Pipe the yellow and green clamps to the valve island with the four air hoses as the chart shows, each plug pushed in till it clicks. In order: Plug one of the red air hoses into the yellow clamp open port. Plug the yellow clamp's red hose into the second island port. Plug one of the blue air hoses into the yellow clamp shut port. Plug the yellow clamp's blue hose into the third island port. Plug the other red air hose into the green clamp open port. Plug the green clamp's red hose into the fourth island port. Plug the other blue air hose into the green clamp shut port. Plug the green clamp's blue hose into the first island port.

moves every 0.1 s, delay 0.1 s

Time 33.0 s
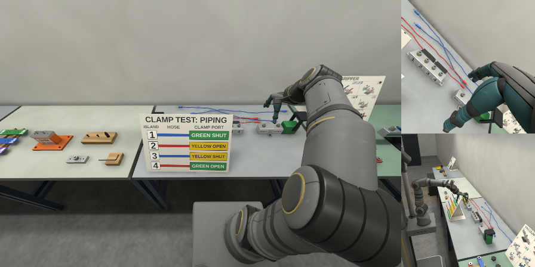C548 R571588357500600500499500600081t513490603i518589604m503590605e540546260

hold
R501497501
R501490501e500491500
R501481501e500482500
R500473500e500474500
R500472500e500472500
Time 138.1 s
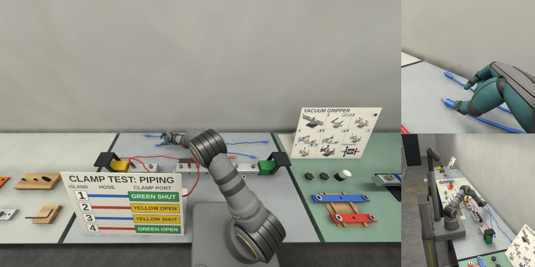C548 R442660379428570496480485597016t513519604i513559605m506536562e507577306

R488514506495507501500
R493511503
R497505501499502500500
hold
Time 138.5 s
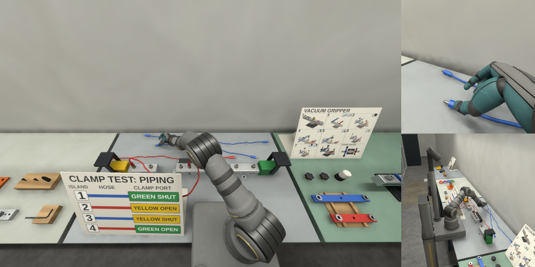C548 R438665380427569498488491599016t513519604i513559605m506536562e504582307

hold
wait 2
R500504499500499500500t500504500i500496500
R499508498500498500500
R498511498500497500500t500501500i500498499
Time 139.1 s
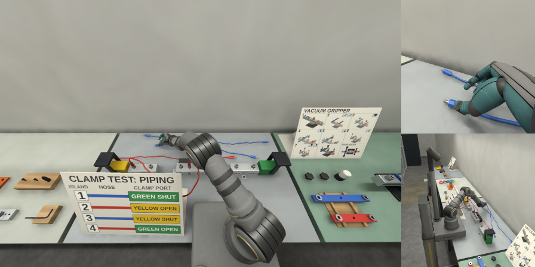C548 R438665380427569498488491599015t513520604i513558606m506536562e504582307

R498512498t500505499i501494498m500501499e495510502
R498512498t500499500i500499500m500501500
R497512498500499500500t500503500i500496500m500500499
R497510499t500502500i500497500m500500497
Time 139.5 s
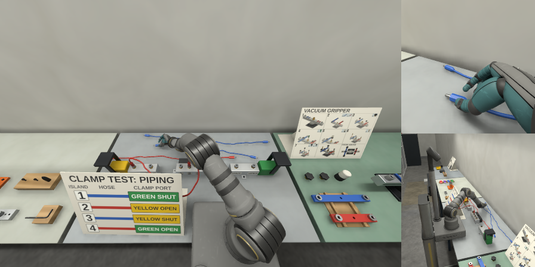C548 R437669380427569496486491599009t513524604i513553604m506537561e503586308

R498508500t500504499i500496499
R499505500t499499501i499504501m499500502
Rt499498501m499500502
Rm500500502
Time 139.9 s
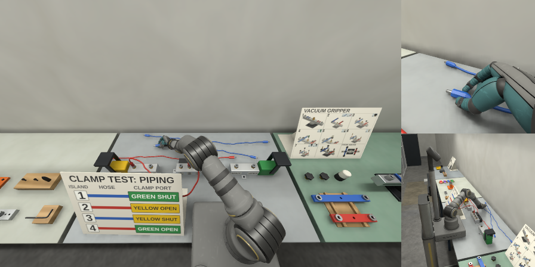C548 R436672379427569495485491598006t514526604i513551605m506537560e502588309

Rt498497501m500500501
hold
Rt497496501
hold
R500503499t497495501
Rt498504500i501494500
hold
Rt499505500i501493500
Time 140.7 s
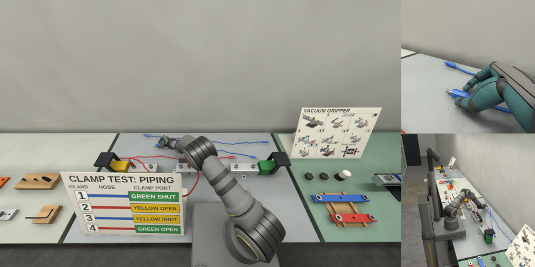C548 R436672379427568495485491598007t514526605i513554606m505537562e502588309

Rt498501499i500497499
Rt499510496i502488495m500500499
Rt500520492i504479490m500500497
R501502500t501526488i505474487
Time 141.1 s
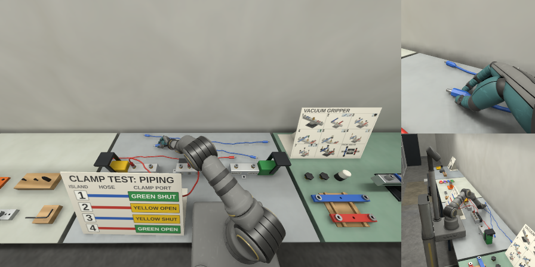C548 R436673379427568495485491598002t515528604i513549605m505537562e502588309

Ri505476488m500500497
Rm500500497
Rt500525489
Rm500500497
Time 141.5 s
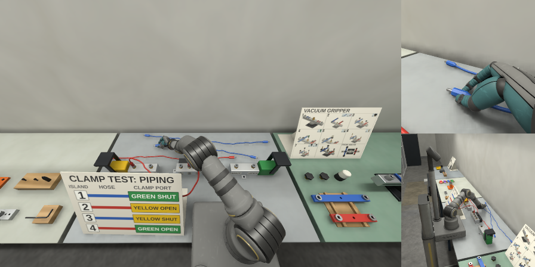C548 R436673379427568495485491598001t516529604i513549605m505537558e502588309

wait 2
R501492500501498499500m500500498
R501483499503495498500
R500474496505490496500t499522491i504478490m500500498
R500471493507486494500t499514495i503485495m500501498
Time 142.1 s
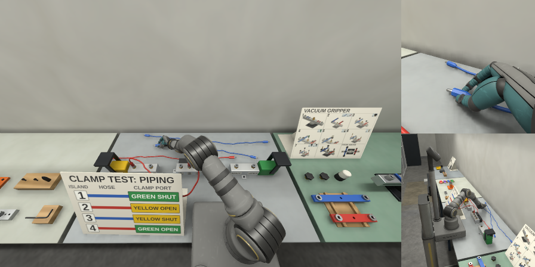C548 R436671379428569495483490598001t515529604i513549605m505537554e502587308

R500471491509483493500t498511496i502489496
R500474490510481493500e508484495
R500477488511480494500t500511496i501488495
R500481488511479494500
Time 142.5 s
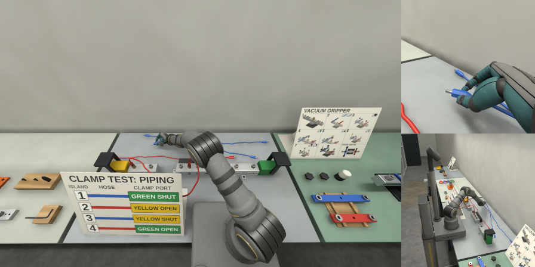C548 R436662376435575490466483592002t513529604i514550606m505538553e506581307

R500483487512479495500
R501485487513479495500
R502487487513479496500
R501488487514479497500t502512496
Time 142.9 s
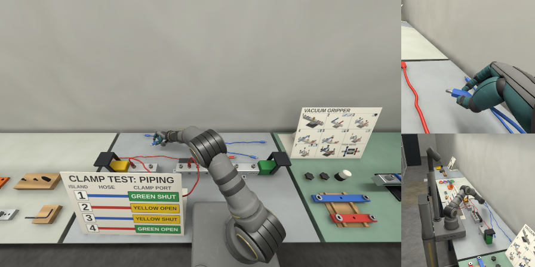C548 R436656372443581486444474579003t513528604i514550605m505538552e507577306

R501489487514480498500
R501489487514480498500
R502490487515480498500
R502491487515480499500
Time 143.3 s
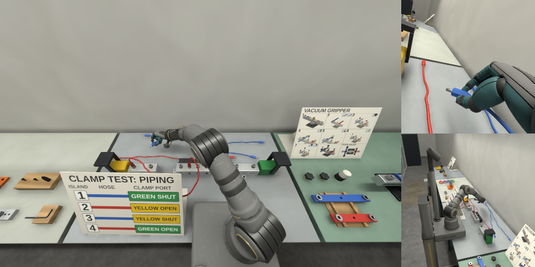C548 R436653368449585487427465559003t514528604i514550605m505538552e508576305

R502491487516481499500
R502492487516481500500
R502492487516481500500
R502493487516481500500
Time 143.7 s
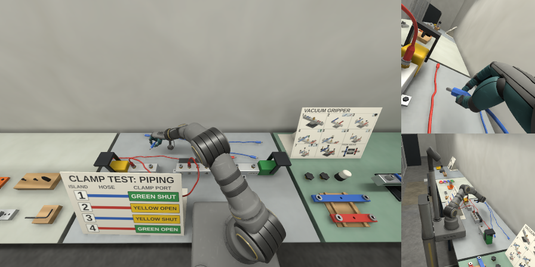C548 R436650363453588492416458534003t515528604i514549605m505538552e509574305

R502493488516481500500
R502493488516482500500
R502493487517482500500
R502493487517482500500
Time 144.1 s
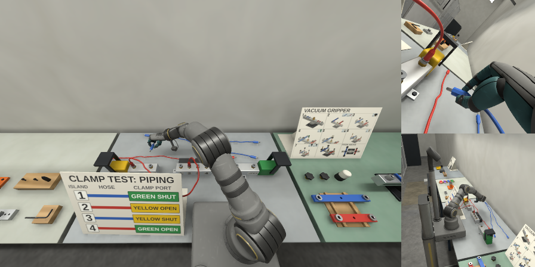C548 R437648359454589498411454507003t515528604i514549605m505538552e509573304

R502493487517482501500
R502494487517482501500
R502494487517482501500
R502494487518483500500
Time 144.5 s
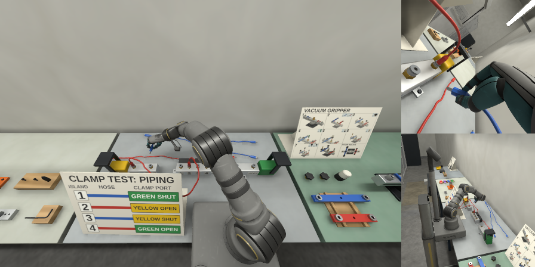C548 R437646355453588506413455480003t515528604i514549605m505538552e510572303

R502494487518483500500
R502495487518483500500
R502495487518483501500
R502495486518483501500e497493491
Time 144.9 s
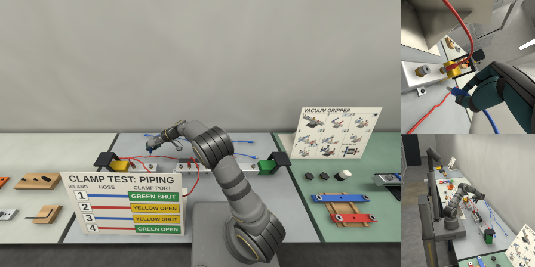C548 R437644351451586515420462454003t515528604i514549605m505538552e510570301

R502496486518483501500
R501496486519484500500
R501497485519484500500
R502498485519484500500
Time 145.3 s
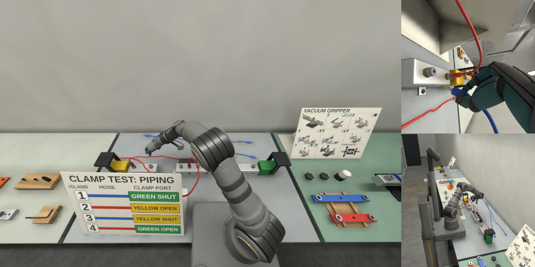C548 R437643347446581523431473433003t515528604i514549605m505538552e509568298

R502499484519484500500
R502501483518485500500
R501503483517486500500
R501506482514488500500
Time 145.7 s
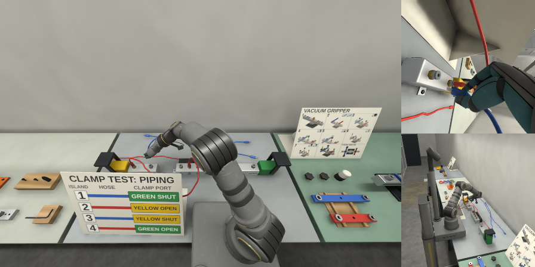C548 R437643342442575530444490418003t515528604i514549605m505538552e510565295

R501510483511491500500
R501512485507494500500
R501509490
hold
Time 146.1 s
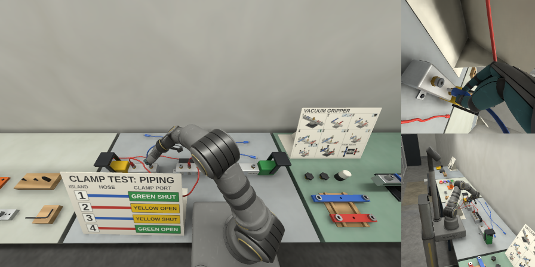C548 R437646336438571533455502411003t515528604i514549605m505538552e510563292

hold
hold
hold
hold
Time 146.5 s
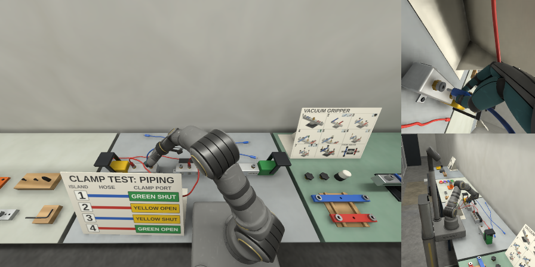C548 R437647335438571533456503410003t515528604i514549605m505538552e509563292

hold
Rt500512496i501489496
hold
hold
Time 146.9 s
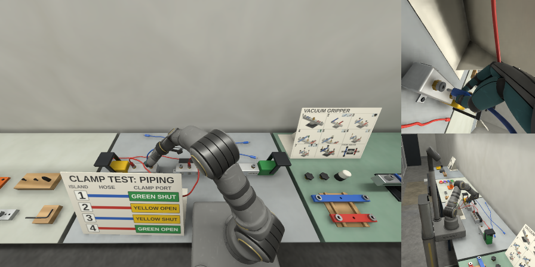C548 R437647335438571533455503411003t515528604i513549605m505538552e509563292

hold
hold
hold
hold
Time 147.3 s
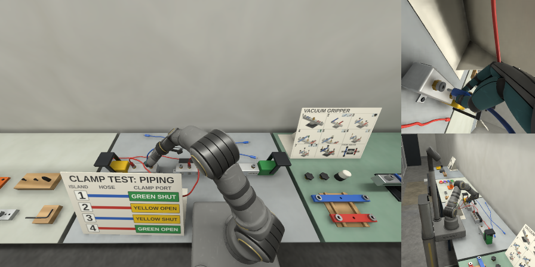C548 R437647335438571533455503411003t515528604i513549605m505538552e509563292

hold
hold
hold
hold
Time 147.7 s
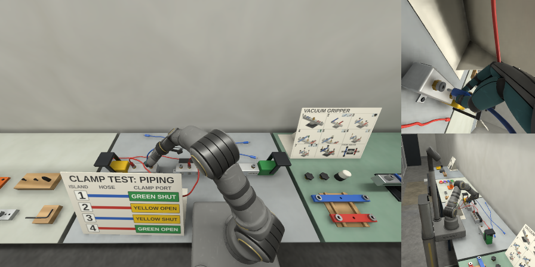C548 R437647335438571533455503411003t515528604i513549605m505538552e509563292

hold
hold
hold
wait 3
R502501499502500500500
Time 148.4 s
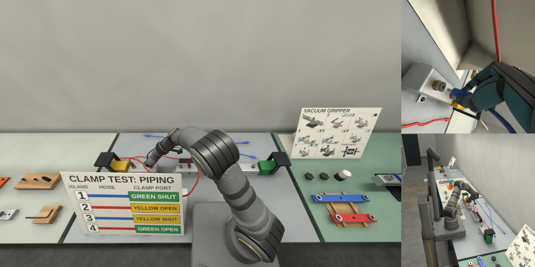C548 R437647335438571533455503411003t515528604i513549605m505538552e509563292

R503502498503500499500
R504502497504500498500
R504502498504500498500
R503503499
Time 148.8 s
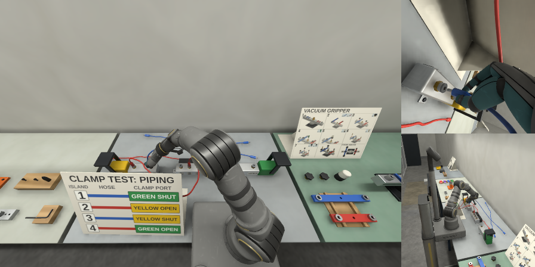C548 R438648335438570536455506411003t515528604i513549605m505538552e510562291

R502505499502500499500
R501505500
R501505500
R501504500
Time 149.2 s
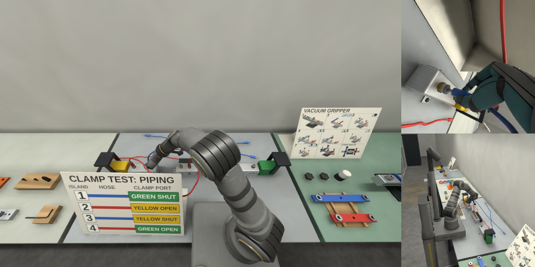C548 R438649334439570537456509411003t515528604i513549605m505538552e510562291

R500503501
hold
R499501501t500515495i502487496
Rt501518493i503484494
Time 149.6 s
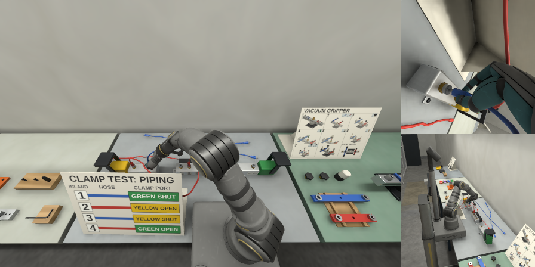C548 R438650335439570537456509411003t515528604i513549605m505538552e509563291

R500501501t501520492i503481492
Rt502522491i504479490
Rt502523490i502475488
Rt504525489i499475487
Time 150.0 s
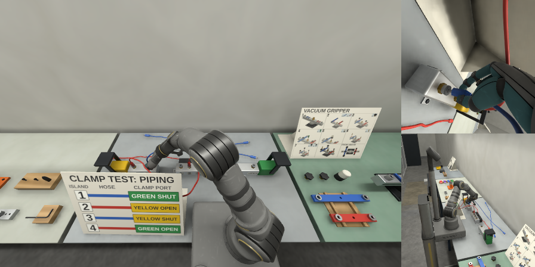C548 R437650334439570537456509411002t513529604i518550606m505538552e509563291

Rt505525488
Ri505476488
hold
Rt505531483i506471483
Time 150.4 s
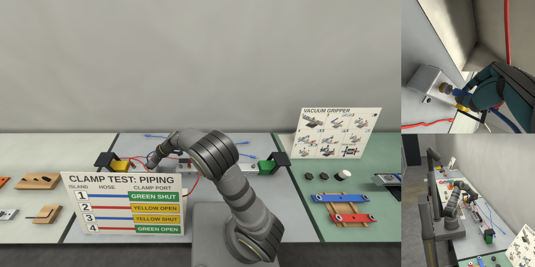C548 R438650335439570537456509411002t514529604i513549605m505538552e509563291

R499502501t505532482i507469482
R499502501499501498500
R498502501496501493500
R498501501494501488500
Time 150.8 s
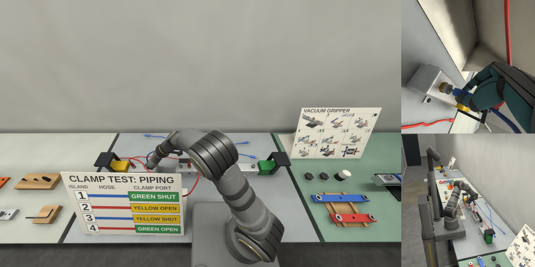C548 R437650335440571537455509411001t514530604i513549605m505538552e509563291

R497500501492501484500
R497500502491502482500
R497500502490502481500
R498501502490502480500t504532482i507467480
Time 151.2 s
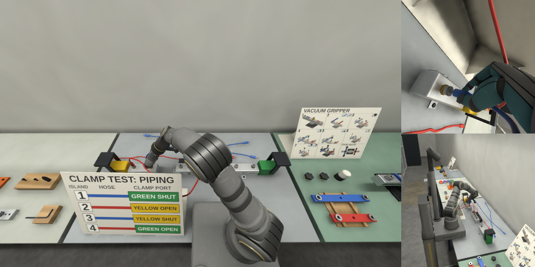C548 R437650335454583531456509411001t514530604i513549605m505538552e506565291

R498501502490502480500
R498502502490502479500
R498502502490503479500
R499502502491503480500
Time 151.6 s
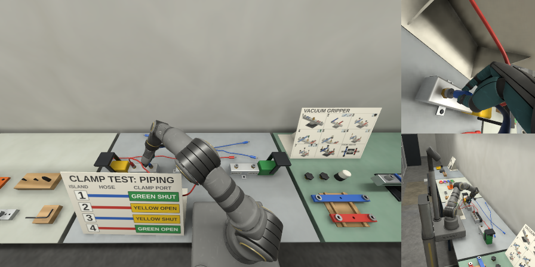C548 R436651335474594522456508411001t512530604i513550605m505538552e500570292

R500502501492502482500
R501503501494501486500
R502503501496501491500
hold
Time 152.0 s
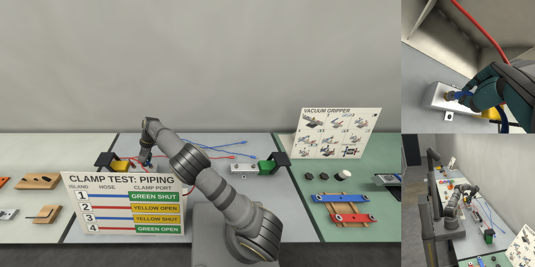C548 R436651335493599514456509411001t510530603i513550605m505538552e495578294

hold
hold
hold
R504502501
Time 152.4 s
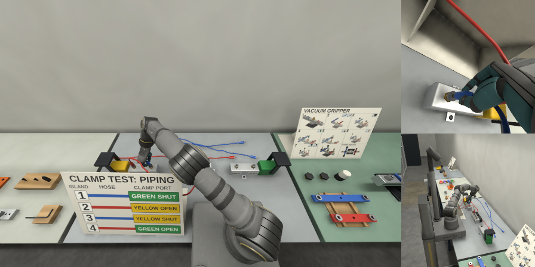C548 R436651335494599513455509411001t509530603i513550605m505538552e495580295

R504501501
R505501501
R506502501
R506503501
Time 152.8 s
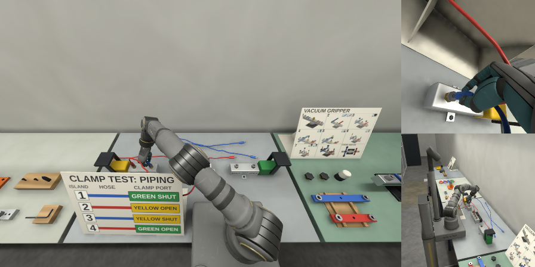C548 R437650335495599513455509411001t509530603i513550605m505538552e495579295

R505505501
hold
hold
hold
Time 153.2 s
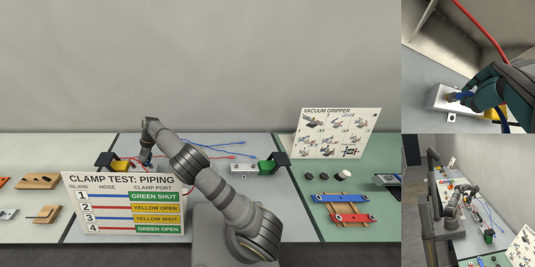C548 R437651335494599513455509411000t507531603i514549605m505538552e495579295

hold
R503503502t510529485i506469482
R503502502t509525489i505472486
R503501502t509523491i505475488
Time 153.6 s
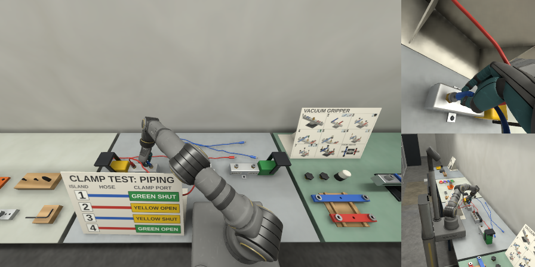C548 R437651335494599513455509411000t506531603i514549605m505538552e495579295

R503500502t509521492i504477490
Rt509520493i504478491
Rt508520493i504479491
Rt508519493i504480491
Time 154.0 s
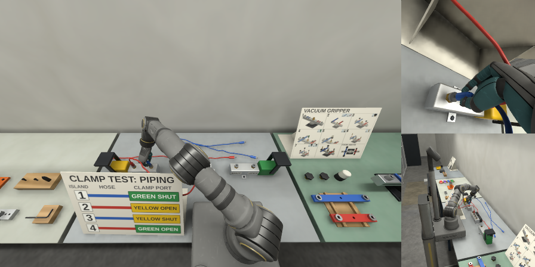C548 R437650335495599512455509411001t506529604i513549606m505538552e495579295

Ri504480492
Rt508519494i504481492
Rt508518494
R503501501t508520493i504480491
